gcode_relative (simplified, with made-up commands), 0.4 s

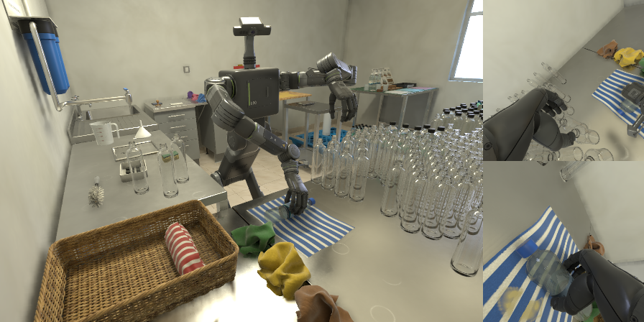R 508 -187 35, -3 -37 -93, 100 -8 0, 52, tips 14 9 124, 21 76 126, 4 76 125, -13 73 121, -27 72 109. L 504 54 363, 0 0 -100, -97 22 0, 46, tips 15 -16 125, 21 -77 125, 4 -78 126, -13 -78 122, -28 -80 109. Base. Camera 1121 -832 604, -77 52 -38, 57 82 -4

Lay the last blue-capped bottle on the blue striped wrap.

T1 G91 G1 X-3.6 Y0.0 Z3.6 A0.0 B-0.1 C2.3 S36.7
T2 G91 G1 X0.0 Y0.0 Z0.0 A0.0 B0.0 C0.0 S46.0
